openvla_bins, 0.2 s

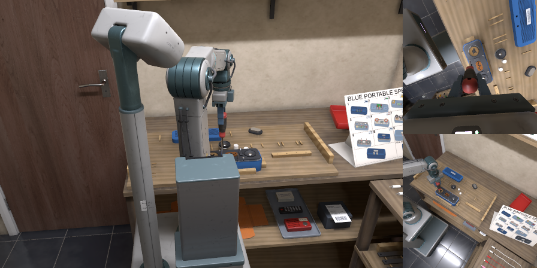R 75 -55 1233, 4 87 49, 21 -48 85, 31. Base. Camera 820, -2 -87 -49

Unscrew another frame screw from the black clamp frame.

128 129 127 125 49 85 0 128 128 128
